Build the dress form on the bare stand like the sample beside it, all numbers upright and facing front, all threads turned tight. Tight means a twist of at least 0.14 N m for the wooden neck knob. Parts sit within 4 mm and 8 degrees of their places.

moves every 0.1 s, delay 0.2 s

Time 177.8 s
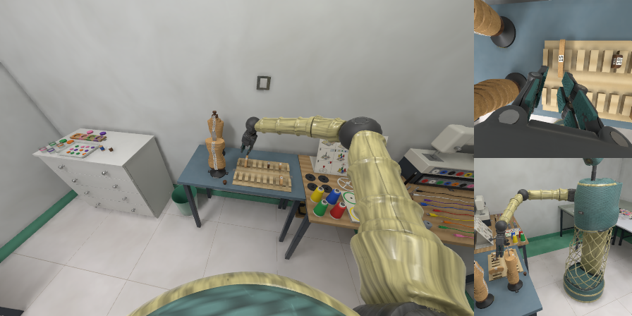C540 R517665464491599514595513470028e599573366 E490540

R504538525490488492500
R501532519495493495500
R498523512499498497500
R498511506
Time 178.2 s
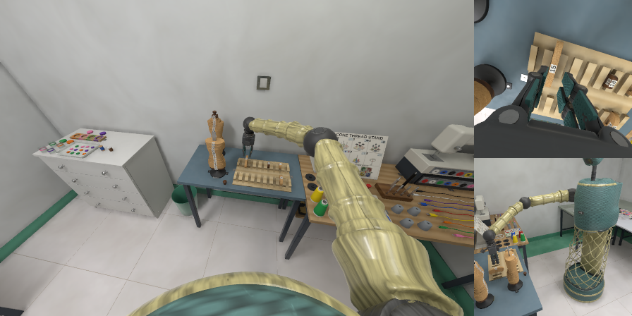C540 R519679473498600499599501484028e575587371 E490540

R499504502
hold
hold
R499505500
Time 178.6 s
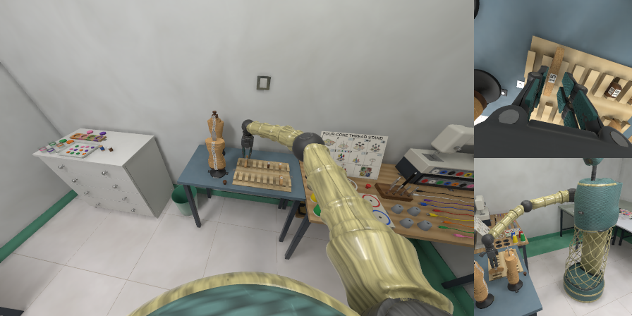C540 R518682475500600500599500484028e570590372 E490540

R499512500
R499518499
R499519499
R499516500
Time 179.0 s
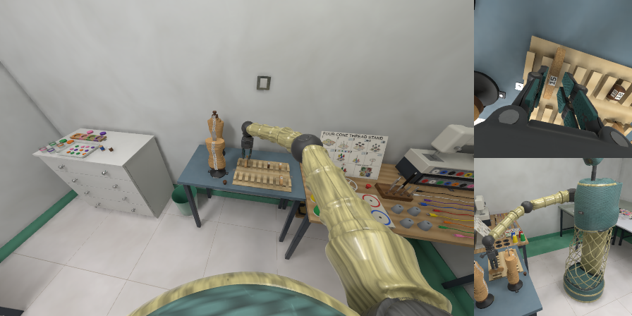C540 R518687475500600500599500484028e569593372 E490540

R499510500
R500504500
hold
hold
